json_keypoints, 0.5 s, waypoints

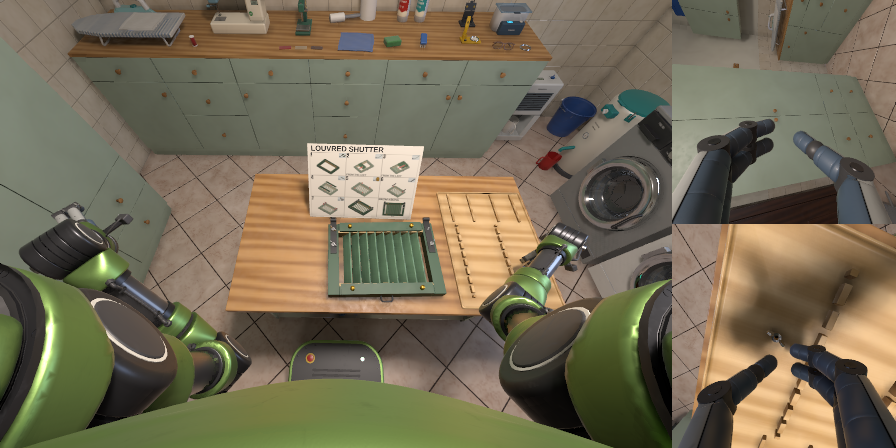R 453 -691 62, -2 1 -100, -42 91 2, 14, tips 0 -16 146, 12 15 146, -12 15 146. L 391 589 423, 64 72 -26, -20 -17 -96, 20, tips 0 19 146, 12 -18 147, -12 -18 147. Base. Camera 99 0 931, 49 1 -87, 2 -100 0
{"right": {"points": [455.1, -692.3, 181.5, 459.7, -705.9, 61.2, 445.6, -675.5, 61.9], "thumb": [0.0, -15.9, 145.6], "index": [11.5, 14.9, 146.5], "middle": [-11.5, 14.5, 146.2]}, "left": {"points": [313.9, 502.1, 454.0, 386.9, 585.3, 403.5, 395.1, 591.9, 442.2], "thumb": [0.0, 18.9, 145.7], "index": [11.5, -18.3, 147.1], "middle": [-11.5, -18.3, 147.1]}, "base": [0.0, 0.0, 0.000]}

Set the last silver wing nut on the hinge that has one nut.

{"right": {"points": [455.6, -691.6, 143.5, 460.0, -706.2, 23.3, 446.3, -675.6, 23.7], "thumb": [0.0, -15.5, 145.2], "index": [11.5, 15.0, 146.4], "middle": [-11.5, 13.9, 146.2]}, "left": {"points": [313.9, 501.7, 454.1, 387.0, 584.9, 403.7, 395.1, 591.5, 442.2], "thumb": [0.0, 18.8, 145.7], "index": [11.5, -18.2, 147.1], "middle": [-11.5, -18.2, 147.1]}}
